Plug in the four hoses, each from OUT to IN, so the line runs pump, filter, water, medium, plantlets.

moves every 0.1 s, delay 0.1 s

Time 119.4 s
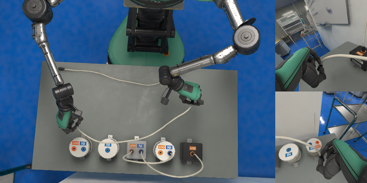C582 R443818256547586479435518426003t517534606i518558608m507545562r490543556l478542550e409771364 L565823280520591463404526513003t518466606i518442608m506455562r490457556l478458551e602758335

R546507480489501496500t503517490i504483488 L513493477486491507500
R548510482489501498500t503519489i504482487e517508483 L515496476485491507500
R549512484490501499500t502517490i503483488e520508481 L517499475484492506500
R549513485490500500500t502516491i503484489l501501500e523511481 L521504474483494505500e510515503
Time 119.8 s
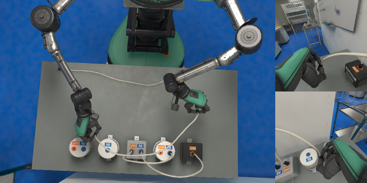C582 R463821246551579466435510425003t518534606i519558608m507545562r490543556l478541551e416775356 L571820270517583447402517495003t518466606i518442608m506455562r490457556l478458551e605760336

R549515486490500501500t501512493i502487492l501501499e525516481 L524511474482496505500t501488494i502511494e516534507
R547512487490500501500t502515492i503485490e527516483 L527517475482498504500t502486492i503513492e520547510
R542512488491501500500t502517491i500484489e526516485 L530522477482499502500t502484491i503515491e519552514
R532508491492501500500t503515492i498485490e522512489 L527519482485500501500t503482489i504517489e514543514
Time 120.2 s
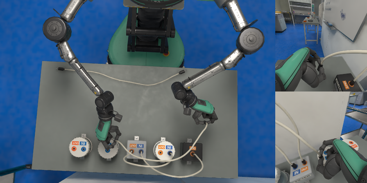C582 R483827240550574456435499424002t517534606i521558608m507545562r490543556l478542550e428781348 L582825258516569429401509486003t518466606i518442608m506455562r490457556l478458551e612777339

R521506494495500500500t503514493i502487491 L518513488489500500500t503479487i504519488e509530512
R510502497497500500500t502511494i501489492 L509506494t503477485i504521486e504516507
R504501500t502510494i502490493
R500499500 L500499500499500500500t502481488i503517489r500499499l501500499
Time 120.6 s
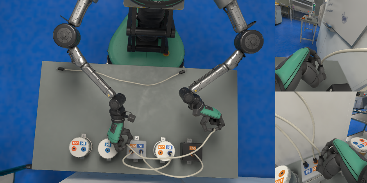C582 R492829237550571451434494425003t518533607i518558608m507545562r490543556l478542550e432784346 L589830253516559421401507485003t518466607i519442608m506455562r490457556l478458551e614786342

Lt501486491i502513492m500499499r500499498l500499499
Lt501489493i501510494
Lt501490494 B500497499
Lr500500501l501500501 B501488493
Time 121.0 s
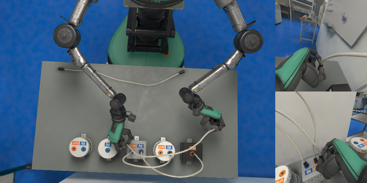C582 R492829237550571451434494425003t519533607i518558608m507545562r490543556l478542550e432784346 L589829253516559421401507485003t518466606i518442608m506454562r490456555l477457550e614786342

B502473485
B503459477
B504450471
B504446469
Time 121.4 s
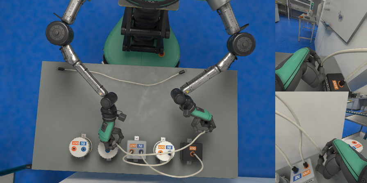C582 R471829239547572448431493428003t519533607i518558608m507545562r490543556l478542550e412784352 L569830249512559420401506490003t518466607i518442608m506454561r490456556l478458551e594786337

Lm500501501 B503448470
L503500501 B502456475
B502470482
B501485491
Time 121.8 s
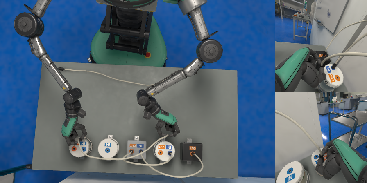C582 R434829244543571444425494434003t519533607i518558608m507545562r490543556l478542550e389784360 L532829246506559419400507498003t518466607i518442608m506455562r490456556l478458551e568786332

Rt499510495l500499501
hold
hold
hold
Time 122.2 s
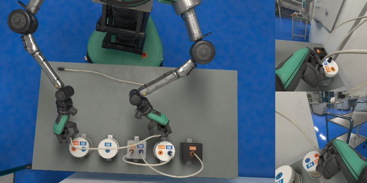C582 R432829244542571444425494435003t518533607i518558608m507545562r490544556l478542551e388784361 L531830246505559419400506499003t518466607i518442608m506455562r490456556l478458551e568786331

hold
hold
hold
hold
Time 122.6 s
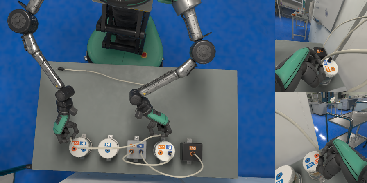C582 R431829244542571444424494435003t518533607i518558608m507545562r490544556l478541551e388784361 L529829246505559419400507499003t518466607i518442608m506455562r490456556l478458551e567786331

hold
hold
hold
R503498497 L500498496
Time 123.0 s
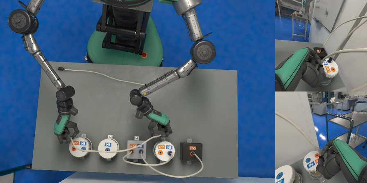C582 R431829244542571444424494435003t518533607i518558608m507545562r490544556l478541551e388784361 L530830246505559419400507499003t518466607i518442608m506455562r490456556l478458551e567786331

R507497493 L501497490e496504499
R514495486 L501495481e491509499
R519494480 L501495474e486511498
R522497477 L501497470t501488493i502511493e482507496
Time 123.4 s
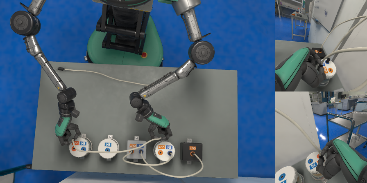C582 R435828240542571444424494435003t518533607i518558608m507545562r490544556l478541551e394783356 L530828240505559419400507499003t518466607i518442608m506455562r490456556l478458551e564788331

R521503478t500512494i502489493 L501503471t502486492i503513492e480503494
R515505484t501514492i503487491 L500504478t502484490i504515490
R509504491t501516491i503485490 L500503487t502482489i504517489
R504502496 L500501494
